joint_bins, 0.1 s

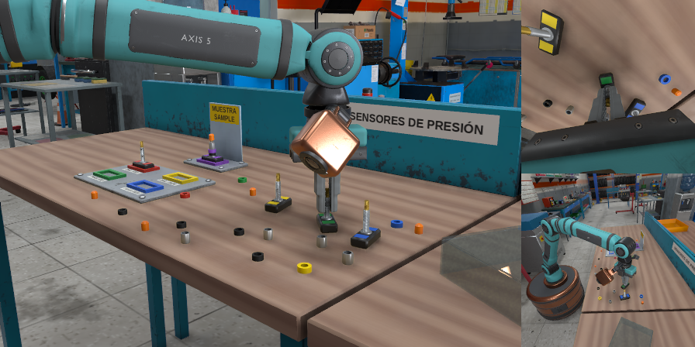R joints 11 30 68 0 81 97, 938 -171 40, 0 0 -100, 95 -31 0, 8. Camera 543 -873 296, 36 90 -25, 92 -38 -2

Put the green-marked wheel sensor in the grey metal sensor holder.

128 128 127 128 129 128 0
